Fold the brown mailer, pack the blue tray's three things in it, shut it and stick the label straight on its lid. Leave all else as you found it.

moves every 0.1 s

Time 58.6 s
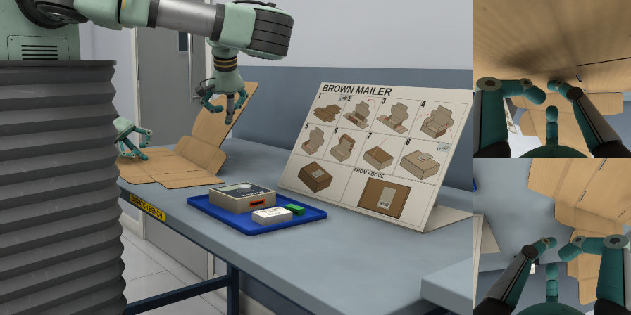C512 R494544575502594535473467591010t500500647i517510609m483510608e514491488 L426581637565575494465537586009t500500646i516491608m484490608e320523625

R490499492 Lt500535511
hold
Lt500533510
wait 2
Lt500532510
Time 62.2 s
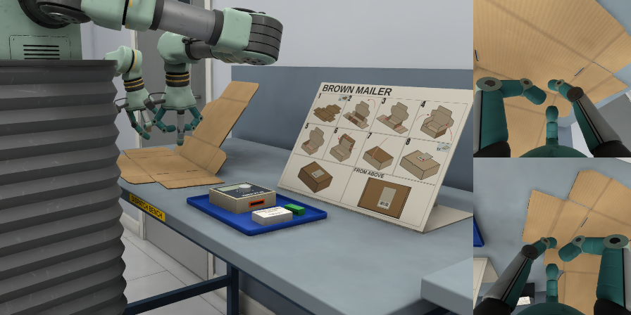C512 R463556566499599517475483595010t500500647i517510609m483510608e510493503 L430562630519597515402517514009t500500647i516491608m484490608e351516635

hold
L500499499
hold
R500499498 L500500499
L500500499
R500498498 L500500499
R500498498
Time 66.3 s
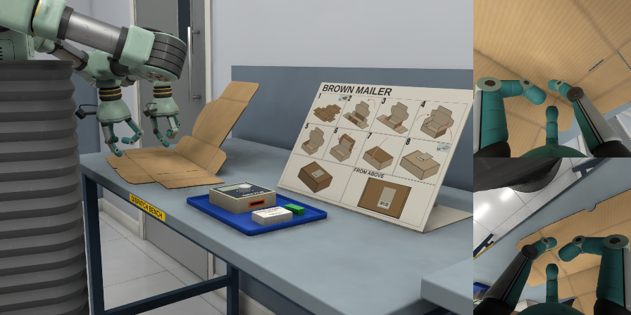C512 R417568586507599510551488585010t500500647i517510609m483510608e458503527 L444571640504600503401505490009t500500647i516491608m484490608e382515676

R462515558497514503500e469513567 L498530500497481504500
R464514559497514502500e465512563 L497529499498489502500
R466513556498513502500 L497524498499495501500
R475509540499509501500 L497516498
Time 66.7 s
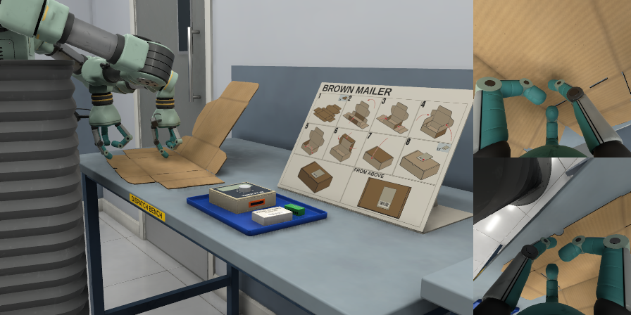C512 R405573605505600506564492577010t500500647i517510609m483510608e447506549 L443580641500600500404500473009t500500647i516491608m484490608e382519674

R486505522500505501500 L496513497
L496513498
L497516498t500503502
L498518498t500505503
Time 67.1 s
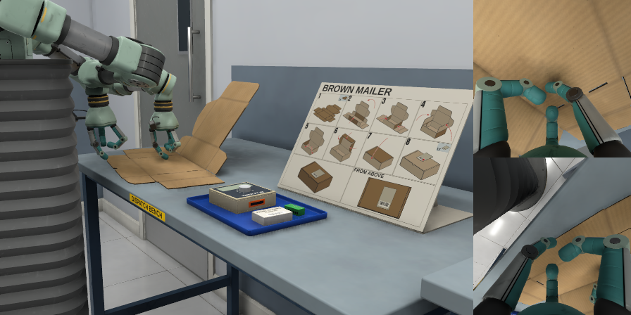C512 R401574610505600505567493574010t500500647i517510609m483510608e443508554 L442581640500600500404500472012t500495643i516491608m484490608e381520673

L498520499
L498518499
Lt500514511
Lt500517513
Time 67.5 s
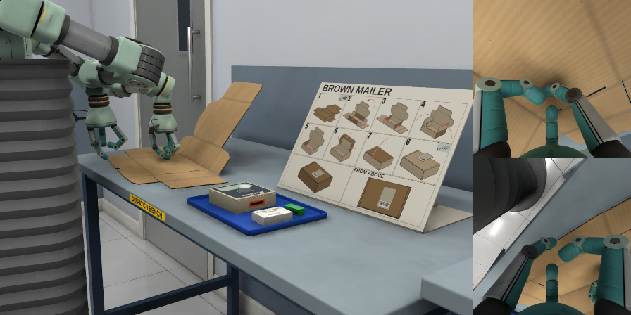C512 R401574610505600505567493574010t500500647i517510609m483510608e443508554 L442583640502600500404502473017t500488637i516491608m484490608e380522673

Lt500519514
R501499500 Lt500520514
Lt500521515
Lt500523516
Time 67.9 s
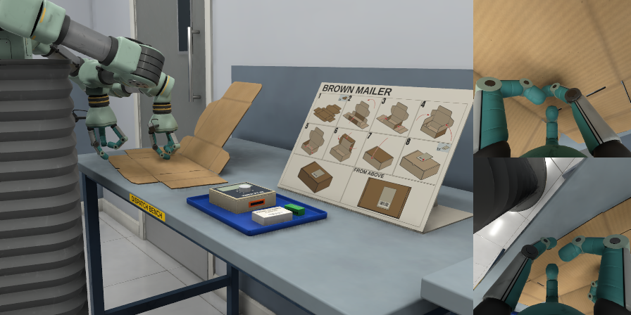C512 R401574610505600505567493574010t500500647i517510609m483510608e443508554 L442583640502600500404502472016t500489638i516491608m484490608e380522673

Lt500525516
R502499500 Lt500523515
Lt500525515
Lt500527515
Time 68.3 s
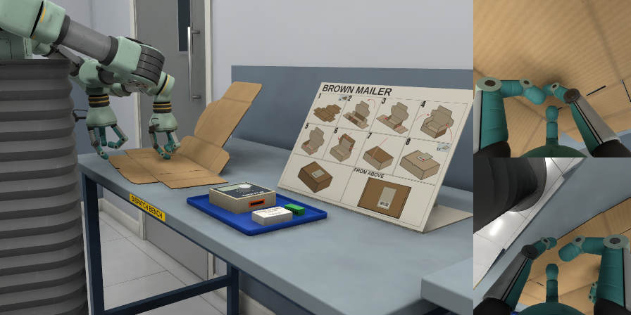C512 R402574610505600505567493574010t500500647i517510609m483510608e443508554 L442582640503600500404503472016t500489640i516491608m484490608e380521673

Lt500528515
Lt500530515
Lt500531516
Lt500533516
Lt500534516
